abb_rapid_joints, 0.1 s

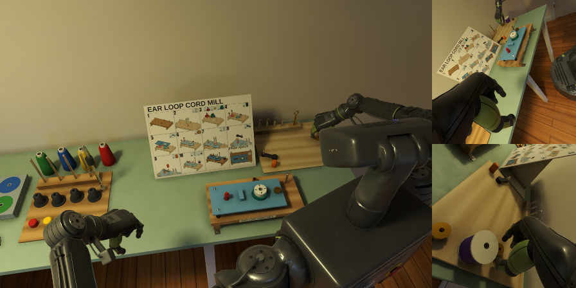R joints 75 64 -98 60 136 -50 -95, 529 -455 793, 19 -8 -98, 44 90 1, 22, tips 15 21 124, 15 73 125, 6 44 74, -10 40 66, -22 39 59. L joints 76 99 -68 102 127 -80 -62, 331 431 996, -1 -1 -100, -40 92 0, 25, tips 15 -19 125, 15 -74 125, 7 -44 74, -10 -41 66, -21 -39 60. Torso joints 379. Base. Camera -144 405 1770, 63 -32 -71, -48 -88 -3
T_ROB_R: MoveAbsJ [74.8,64.5,-97.9,60.4,136.5,-50.1,-94.6], vmax, fine, tool0;
T_ROB_R: g_MoveTo 22.4;
T_ROB_R: Set_thumb [14.6,20.8,124.0];
T_ROB_R: Set_index [14.8,73.0,125.3];
T_ROB_R: Set_middle [5.9,43.5,73.8];
T_ROB_R: Set_ring [-10.3,40.2,65.8];
T_ROB_R: Set_little [-21.8,39.2,59.2];
T_ROB_L: MoveAbsJ [75.8,98.7,-67.8,102.3,126.8,-80.2,-62.4], vmax, fine, tool0;
T_ROB_L: g_MoveTo 25.1;
T_ROB_L: Set_thumb [15.1,-18.9,124.5];
T_ROB_L: Set_index [15.2,-74.1,125.2];
T_ROB_L: Set_middle [6.6,-44.0,74.2];
T_ROB_L: Set_ring [-10.0,-40.5,65.9];
T_ROB_L: Set_little [-21.1,-39.2,59.8];
Set_torso [379.2];
Set_base [0.0,0.0,0.0];

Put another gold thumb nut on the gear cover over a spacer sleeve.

T_ROB_R: MoveAbsJ [74.1,63.6,-98.8,59.1,138.2,-49.2,-96.4], vmax, fine, tool0;
T_ROB_R: g_MoveTo 16.2;
T_ROB_R: Set_thumb [14.6,25.1,124.0];
T_ROB_R: Set_index [14.8,68.6,125.3];
T_ROB_R: Set_middle [5.8,43.6,73.9];
T_ROB_R: Set_ring [-10.4,40.2,65.4];
T_ROB_R: Set_little [-21.1,39.0,58.4];
T_ROB_L: g_MoveTo 24.7;
T_ROB_L: Set_thumb [15.4,-19.3,124.2];
T_ROB_L: Set_index [15.2,-74.1,125.1];
T_ROB_L: Set_middle [6.6,-44.0,74.3];
T_ROB_L: Set_ring [-10.1,-40.4,65.1];
T_ROB_L: Set_little [-21.6,-39.1,59.4];
Set_base [0.0,-0.1,0.0];
